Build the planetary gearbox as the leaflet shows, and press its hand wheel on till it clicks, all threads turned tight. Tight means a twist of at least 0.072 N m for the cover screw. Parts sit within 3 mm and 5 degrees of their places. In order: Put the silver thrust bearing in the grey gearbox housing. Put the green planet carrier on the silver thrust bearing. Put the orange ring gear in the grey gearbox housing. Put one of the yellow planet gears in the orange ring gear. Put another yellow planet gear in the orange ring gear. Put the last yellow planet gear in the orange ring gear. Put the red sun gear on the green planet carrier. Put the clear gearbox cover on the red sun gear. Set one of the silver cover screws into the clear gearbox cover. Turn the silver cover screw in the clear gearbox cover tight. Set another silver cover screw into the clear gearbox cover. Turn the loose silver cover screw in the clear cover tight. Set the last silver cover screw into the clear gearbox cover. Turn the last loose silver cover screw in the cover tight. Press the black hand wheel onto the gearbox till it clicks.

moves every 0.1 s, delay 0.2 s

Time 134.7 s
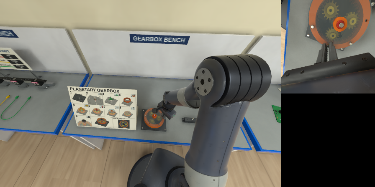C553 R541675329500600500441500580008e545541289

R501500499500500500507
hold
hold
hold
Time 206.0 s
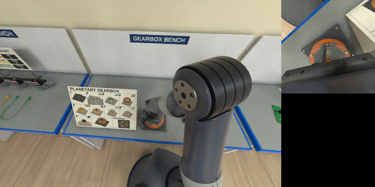C553 R517674317500600500405500530015e531539282

R501500499500446500500
R500499499500446500500
R500499499501447499500
R501499499501446499500
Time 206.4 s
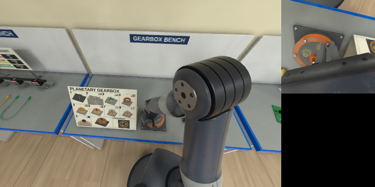C553 R517674317500600500413500452015e531540282

R501500499500446500500
R501500500500447500500
R501499500500447499500
R501499499501446499500
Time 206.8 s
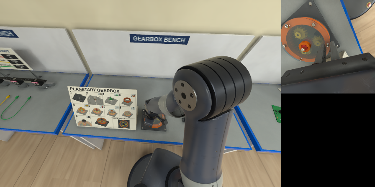C553 R517674317500600500475500403015e531539282

R501500499501447500500
R501500499500447500500
R501499499500447499500
R500499499500445499500
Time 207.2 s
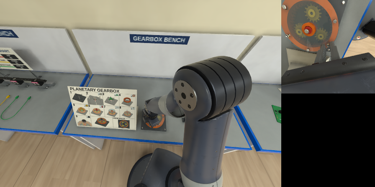C553 R517674317500600500553500415015e531539282

R500499499500446500500
R501500500500448500500
R501500500501459500500
R501499499501473500500
